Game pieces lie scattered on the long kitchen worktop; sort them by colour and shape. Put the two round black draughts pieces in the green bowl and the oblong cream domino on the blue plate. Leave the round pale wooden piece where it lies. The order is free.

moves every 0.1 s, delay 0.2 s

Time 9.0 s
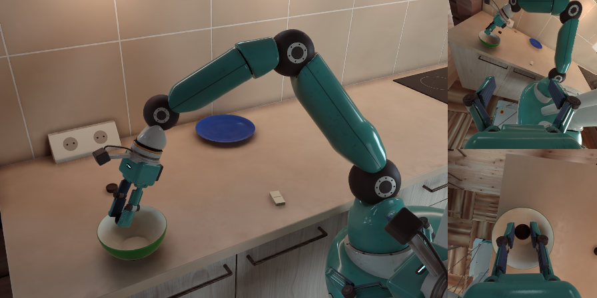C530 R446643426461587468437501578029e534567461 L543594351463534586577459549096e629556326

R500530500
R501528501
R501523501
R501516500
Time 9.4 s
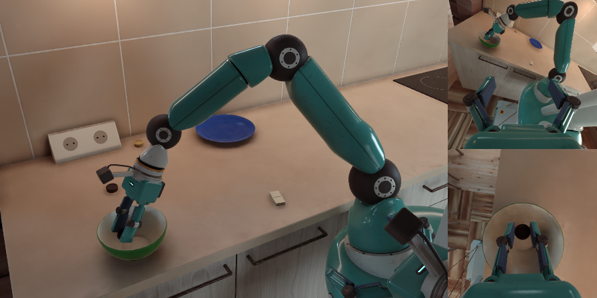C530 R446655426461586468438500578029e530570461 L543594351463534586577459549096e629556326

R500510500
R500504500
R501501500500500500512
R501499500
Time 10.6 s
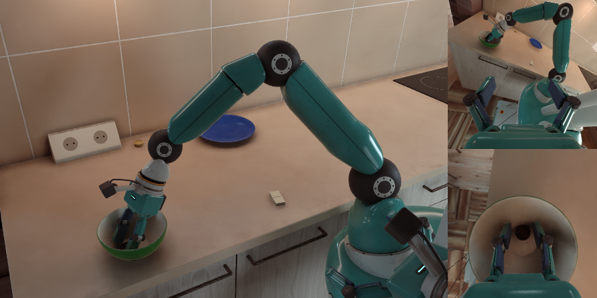C530 R446662425460586468438500578041e527572461 L543594351463534586577459549096e629556326

R500468503
R499463508
R496465515
R494472522499500502500
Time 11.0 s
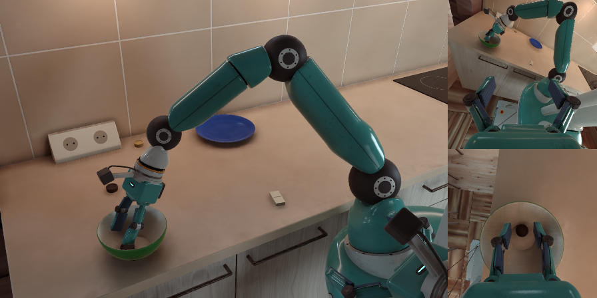C530 R446652427460586469438500578047e530570462 L543594351463534587577459549096e629556326

R491482531497502504500
R489492539495504506500
R487501545493506509500
R486508549492507511500
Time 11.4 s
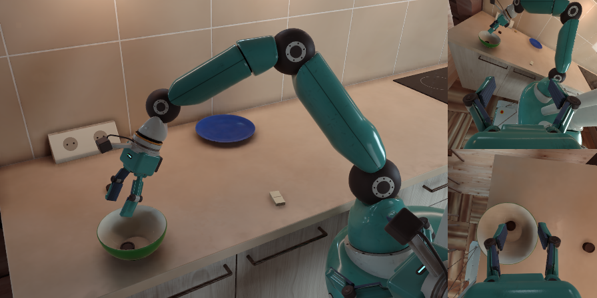C530 R443643435458584467438500579059e534568465 L543594351463534587577459549096e629556326

R485512551492508512500
R485515552493508512500
R485515552494508512500
R486514551495508511500
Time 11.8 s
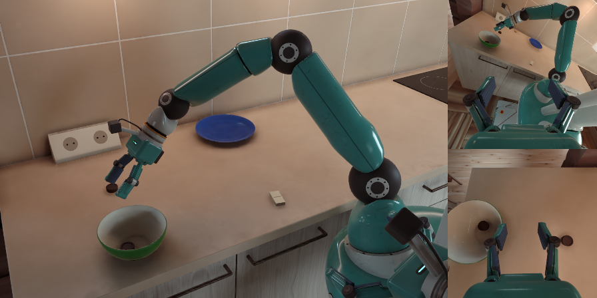C530 R436647459440571463448501585059e535570473 L543594351463534587577459549096e629556326

R487513547497506507500
R489511541499504503500
R492508530500503501500
R495505520
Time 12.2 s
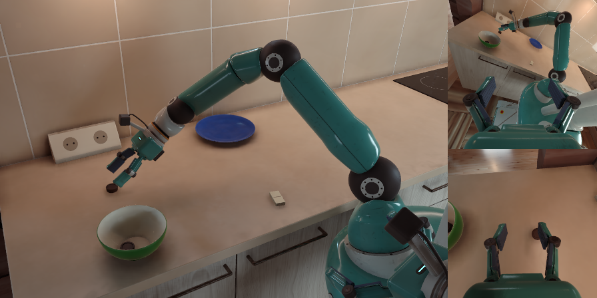C530 R431653478429561465456500590059e531578482 L543594351463534586577459549096e629556326

R497502510
hold
hold
hold
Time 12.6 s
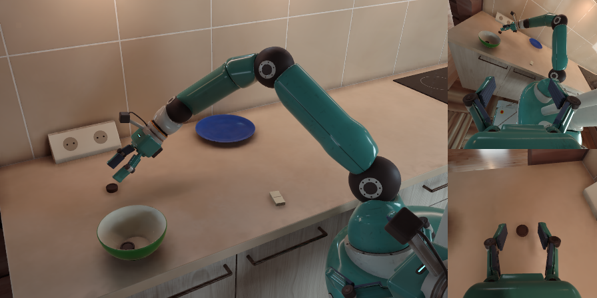C530 R428656488428561467458500591059e528583485 L543594351463534586577459549096e629556326

hold
R497505498
R494512497
R493517496
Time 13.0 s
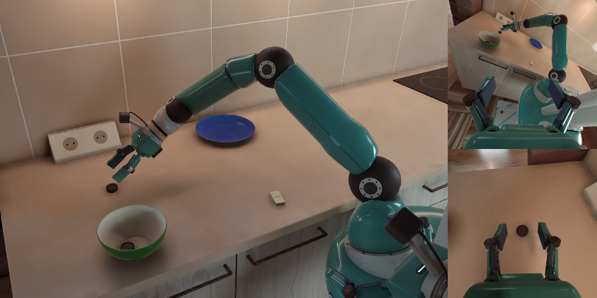C530 R428656487428561467458500591059e528583485 L543594351463534586577459549096e629556326

R495517497
R497513498
R499509499500500501461
R500504500
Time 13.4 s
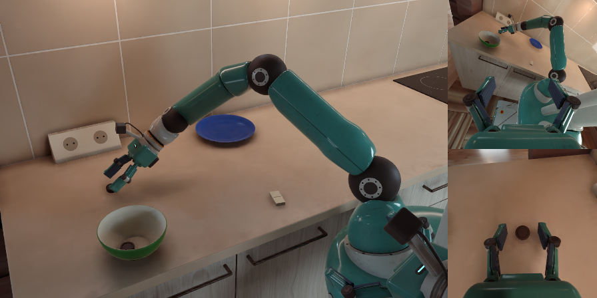C530 R426663486428561467458500591059e525588485 L543594351463534586577459549096e629556326

hold
R501500500
hold
R500499500
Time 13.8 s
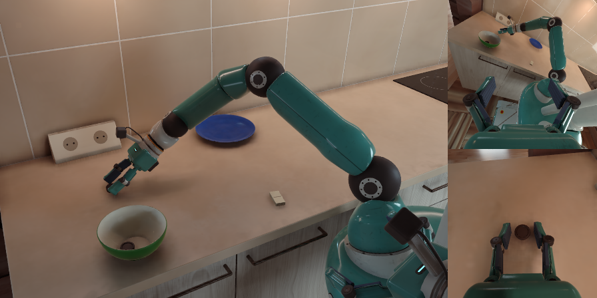C530 R425665486427560467458500591038e524589486 L543594351463534586577459549096e629556326

hold
hold
hold
R501491499
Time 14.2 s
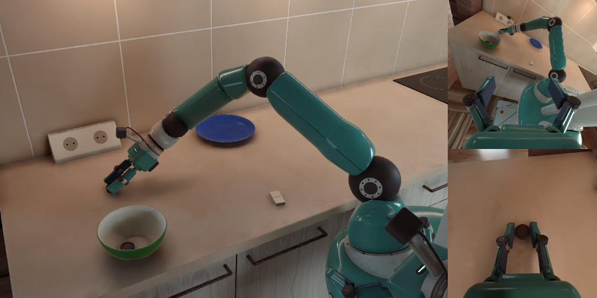C530 R425666486427560467458500591029e524589486 L543594351463534586577459549096e629556326

R502482497
R506473489500499500500
R511469479500498499500
R517469468500496499500
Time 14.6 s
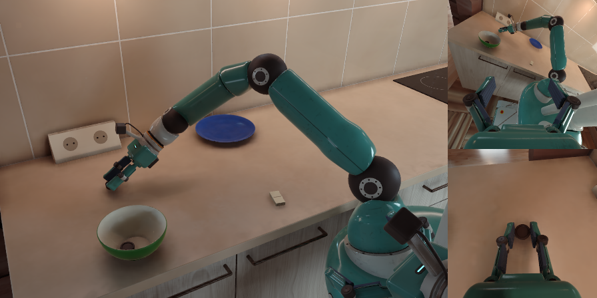C530 R426661485427560467458500591029e525587485 L543594351463534586577459549096e629556326

R521472459501494498500
R523476455502493495500
R524479453504493491500
R525481453506492488500
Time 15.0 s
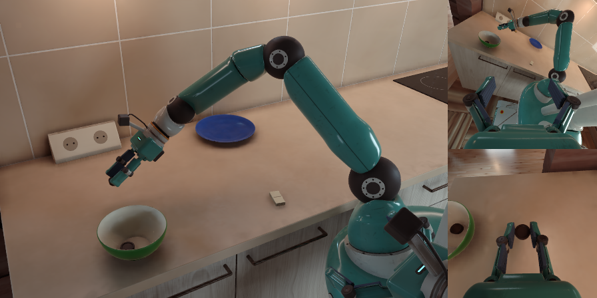C530 R432650472430561464454500589029e532575480 L543594351464534586577459549096e629556326

R525482453507492487500
R525484453508493488500
R525487455508493489500
R522493461507494490500
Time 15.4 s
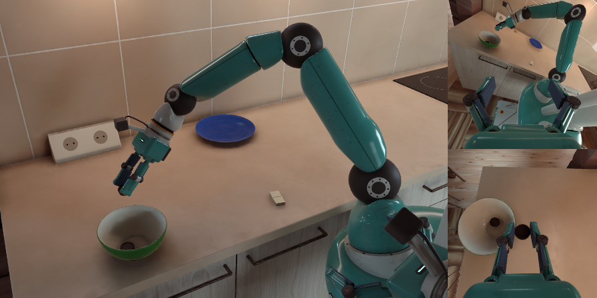C530 R444641449447576463443500582029e539566472 L543594351464534586577459549096e629556326

R518501468505496493500
R511509480503498496500
R505512491501500498500
R502508498500500499500
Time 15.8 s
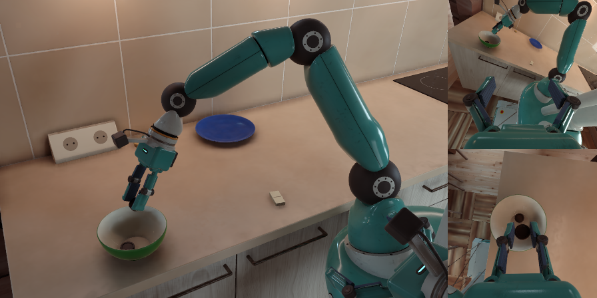C530 R453640433459585467437500578029e542563466 L543594351463534586577459549096e629556326

hold
hold
hold
R500507500
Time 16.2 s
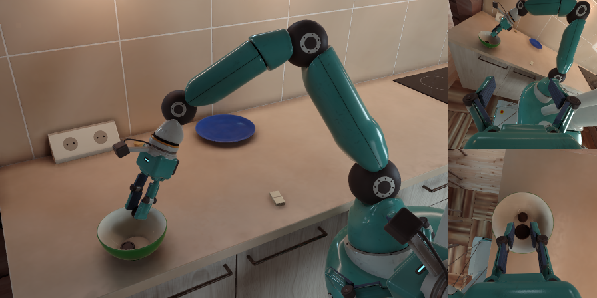C530 R453643432460586467437500578029e541563465 L543594351463534586577459549096e629556326

R500517500
R500526500
R500530500
R501528500
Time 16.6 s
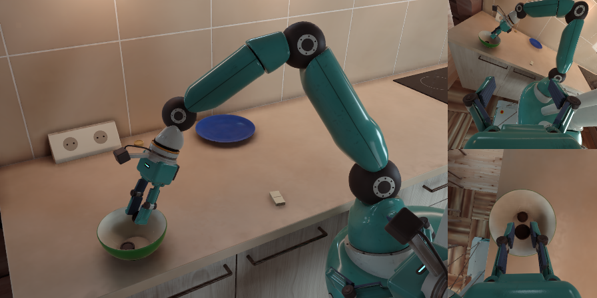C530 R453648432460586467437500578029e539564465 L543594351463534586577459549096e629556326

R501524501
R501516501
R501510500
hold
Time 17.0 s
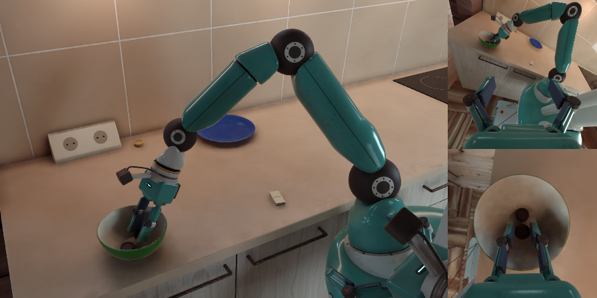C530 R453660432460586467437500578029e534568465 L543594351463534586577459549096e629556326

R500500500500500500513
R500499500
hold
hold
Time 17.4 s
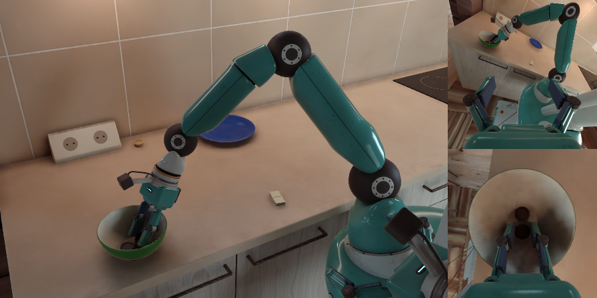C530 R453662432460586467437500578030e533569465 L543594351463534586577459549096e629556326

hold
hold
R500489501
R501479501500500500517
